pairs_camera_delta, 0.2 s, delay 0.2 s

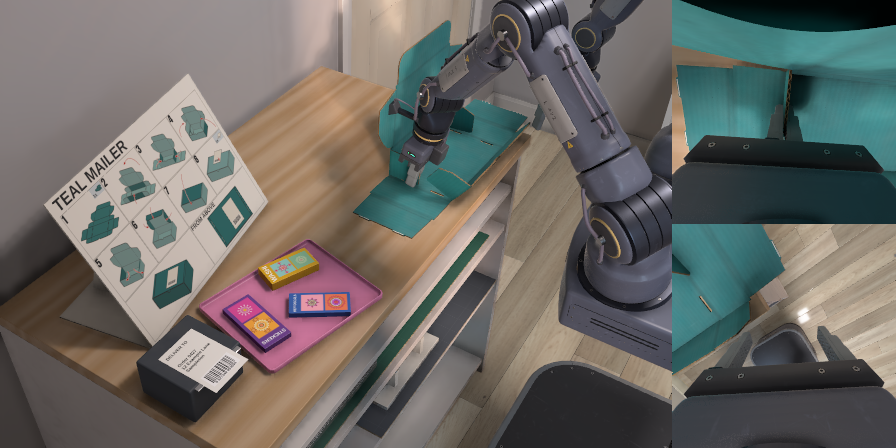R 481 -230 1789, -14 69 71, 87 -25 42, 95. L 158 -93 1686, -17 66 73, 56 -54 63, 2. Base. Camera 1040, 0 -76 -65

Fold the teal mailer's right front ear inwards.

R: position x=-77 y=+3 z=-1 rotation rx=-2.6 ry=+10.1 rz=+7.9 | L: position x=+1 y=+11 z=+8 rotation rx=-0.1 ry=+0.2 rz=-0.2 grip=-2 | base forward=+0 left=+0 turn_left=+0.0
